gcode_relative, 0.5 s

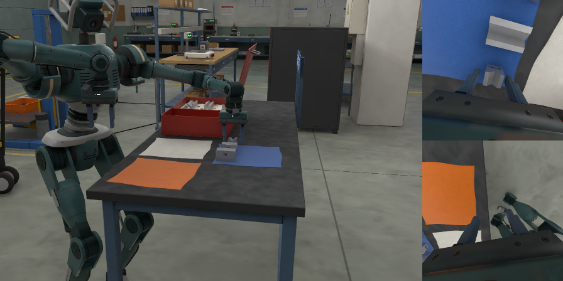R 344 -162 161, 0 0 -100, -76 -65 0, 59. L 536 329 34, 1 0 -100, -87 -50 0, 57. Base. Camera 1499 -964 503, -62 74 -28, 77 64 1

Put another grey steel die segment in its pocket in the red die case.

T2 G91 G1 X0.0 Y0.0 Z0.0 A0.0 B0.0 C0.0 S0.0
